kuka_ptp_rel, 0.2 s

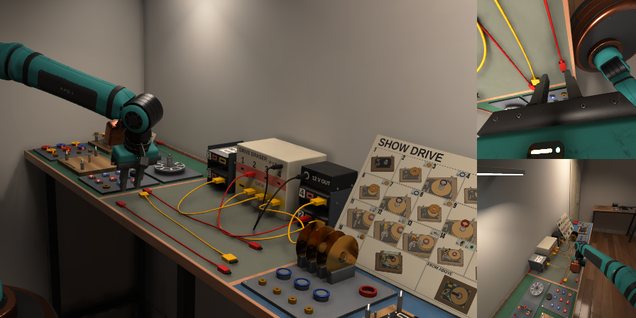R joints 69 -2 108 13 90 -143, 290 -457 67, 11 34 -94, -95 30 0, 30. Camera -761 -1619 576, 77 58 -27, 61 -79 3

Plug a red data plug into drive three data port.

PTP_REL {A1 -0.29, A2 -0.81, A3 1.27, A4 -0.83, A5 -0.50, A6 -1.70}
